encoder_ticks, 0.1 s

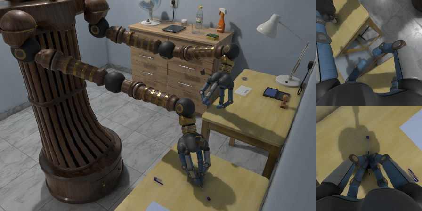R joints -33 68 61 50 -75 -63 169, 1009 -189 25, 48 -39 -78, -88 -19 -44, 1, tips 0 -10 180, 12 0 181, 1 10 180, -14 -2 180. L joints 22 73 -47 49 78 -98 20, 901 170 130, 0 -53 -85, -100 0 0, 32, tips 0 26 163, 143 0 160, 0 -26 163, -146 0 157. Torso joints 150. Camera 1252 -838 794, -47 70 -54, 83 56 0
1678,2824,2737,2616,1200,1330,3967,1,0,-10,180,12,0,181,1,10,180,-14,-2,180,2300,2884,1514,2601,2940,932,2273,32,0,26,163,143,0,160,0,-26,163,-146,0,157,150

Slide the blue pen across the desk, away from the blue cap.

1680,2823,2737,2612,1200,1331,3969,0,0,-4,177,4,-1,176,-2,4,176,-7,0,177,2300,2884,1514,2600,2940,932,2273,32,0,26,163,147,0,156,0,-26,163,-147,0,158,149
